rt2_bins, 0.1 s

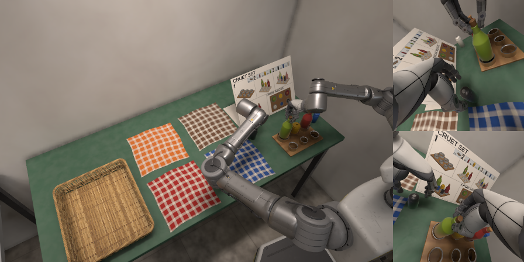R 623 -116 176, -2 1 -100, 98 -20 -2, 13, tips 16 33 134, 25 62 135, 7 63 135, -11 58 131. L 695 30 106, 0 0 -100, -45 89 0, 61, tips 12 -12 134, 25 -89 135, 7 -89 135, -11 -90 131. Base. Camera -28 629 1165, 59 -21 -78, -36 -93 -1

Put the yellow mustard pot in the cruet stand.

0 128 128 126 128 128 128 254 128 128 128 128 128 128 128 128 128 128 128 128 128 128 128 128 128 128 105 128 128 128 128 128 128 128 128 128 128 128 128 128 128 128
